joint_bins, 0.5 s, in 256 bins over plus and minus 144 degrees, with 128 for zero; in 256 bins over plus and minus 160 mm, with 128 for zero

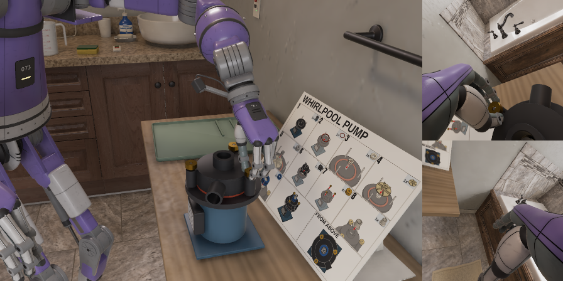R joints 17 27 25 130 36 -94 1, 391 -344 222, 0 0 -100, 100 0 0, 96, tips 15 -12 123, 21 106 124, 4 106 125, -13 107 122. L joints 105 28 -102 79 70 -40 28, 609 43 201, 0 0 -100, -83 55 0, 16, tips 18 -32 124, 23 -63 125, 5 -62 124, -10 -40 63. Torso joints 469. Base. Camera 828 -572 596, -40 80 -45, 89 45 1

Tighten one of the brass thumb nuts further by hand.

128 128 128 128 128 128 128 255 128 128 128 128 128 128 128 128 128 128 128 128 124 127 136 118 151 123 84 0 125 132 131 129 128 128 128 126 129 128 127 125 128 128 128 128
